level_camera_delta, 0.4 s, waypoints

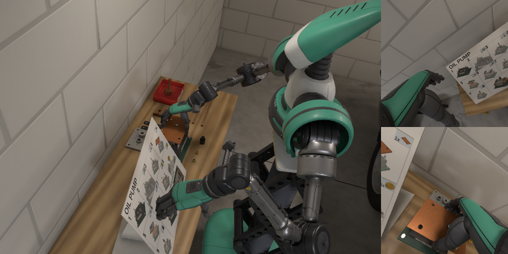R 46 1015 1113, -2 99 -12, -96 1 27, 84, tips 15 -1 125, 21 98 126, 3 98 125, -13 98 122, -28 93 108. L 68 790 554, 0 100 0, 100 0 -9, 96, tips 15 12 123, 21 -106 124, 4 -106 125, -13 -107 122, -28 -104 102. Base. Camera 1132, 7 67 74, 99 -11 0

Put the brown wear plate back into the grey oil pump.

R500525500502500500485t501537498i499479501m501488499r501494500l500503499 L501499499500500500500 B500500500
